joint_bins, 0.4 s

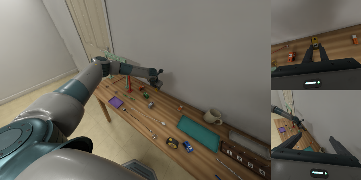R joints 65 52 6 142 -86 107 33, 465 -289 573, 75 44 -50, 56 -83 10, 128. L joints 82 28 -102 85 -120 52 51, 780 107 116, 47 -17 -86, -34 -94 0, 26. Torso joints 787. Base. Head 25 45. Camera 130 33 715, 64 30 -71, 42 -91 0

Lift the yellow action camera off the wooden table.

128 128 128 128 128 128 128 255 129 129 127 126 165 110 48 31 128 128 128 128 128 128
